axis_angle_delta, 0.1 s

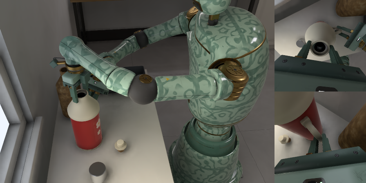R 621 58 840, 38 58 -72, 84 -54 0, 13. L 628 156 993, 0 2 -100, -49 -87 -2, 56. Base. Camera 441 942 1688, -3 -75 -66, -100 4 0

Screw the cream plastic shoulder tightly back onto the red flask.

right position: 0.0 0.0 0.0; rotation: -0.11 -0.99 0.13 0.4; gripper: 0.0
left position: 0.0 0.0 -0.1; rotation: 0.00 0.04 -1.00 7.0; gripper: 4.6
base: 0.0 0.0 0.0
